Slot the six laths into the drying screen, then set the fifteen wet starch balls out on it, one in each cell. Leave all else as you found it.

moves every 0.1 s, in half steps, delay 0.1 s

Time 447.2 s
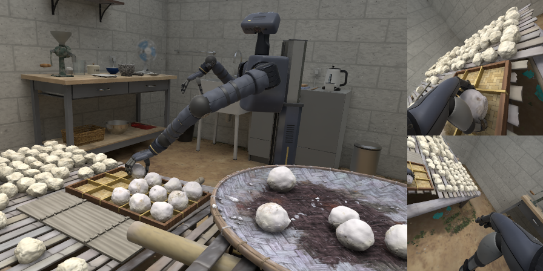C514 R486554741500600500400500496096t515488623i521606624m504606625r487607622l472604602e562551785 L426644612483599498597517516062t515494624i521418626m504415625r487422622l472420609e500550569

L500516500
L502504499
Li500508499
hold
L499500498i500507500
L499498498t500496501i499499501m500498501r500494501l500494499
L499492498t500510500i499486500m500486500r500482501l499482496
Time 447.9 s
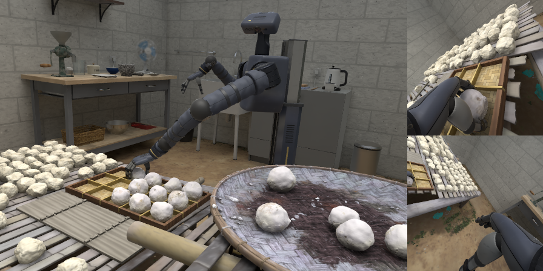C514 R486554741500600500400500496096t515488623i521606624m504606625r487607622l472604602e562551785 L426648612483598497597517516061t515493624i521418625m504415625r487422622l472420609e501553572

L499472498t500519498i499480499m500478499r501476500l500479494
L500450500t500520497i500477497r501481499l500483494
L502424499t500513498i500487498r500487498e489448469
L502406493r500493499l500496498e490432460
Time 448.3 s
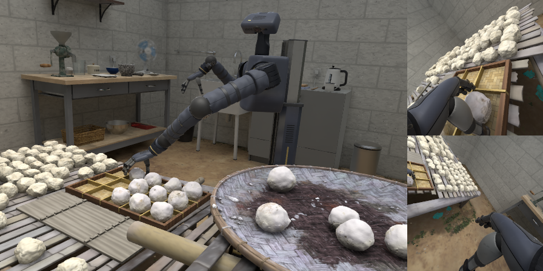C514 R486554741500600500400500496096t515488623i521606624m504606625r487607622l472604602e562551785 L426642612483598497597518516096t515509623i521398625m504396625r488399622l472400604e501550569

L507402470499492498500l500497498e501430446
L517414439499482498500e516442435
L524438406500474497500l500498499e528458431
L531462386500468497500t500499500l500500501e540466427
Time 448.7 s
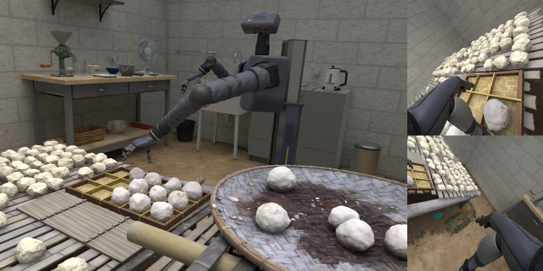C514 R486555741500600500400500496096t515488623i521606624m504606625r487607622l472604602e562551785 L427622606483598496596518522096t515515622i521394624m504393625r488392621l472395601e501536558

L538470378500466497500l500500501e545474430
L544468380500466497500e552474430
L547464384502464499500e554474436
L552462387502464499500e561470435
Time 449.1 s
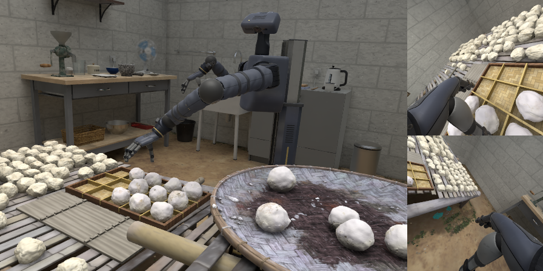C514 R486554741500600500400500496096t515488623i521606624m504606625r487607622l472604602e562551785 L435614580486599493588516545096t515513622i521395624m504393625r488392621l472395602e511530542

L556460389500466497500e565472440
L560458391500466497500l500499500e570472444
L563456394500466497500
L565456395500466497500
